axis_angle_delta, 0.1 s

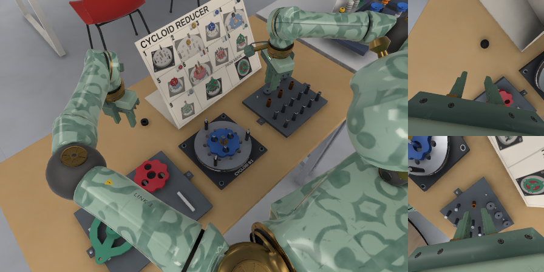R 520 -163 117, 0 0 -100, 98 -18 0, 25. L 617 289 101, 0 0 -100, -71 -70 0, 40. Base. Camera 66 308 754, 50 -25 -83, -48 -88 -2

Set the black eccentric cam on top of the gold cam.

right position: 0.0 0.0 0.0
left position: 0.9 0.9 -2.9; rotation: 0.10 -0.03 0.99 4.5
base: 0.0 0.0 0.0
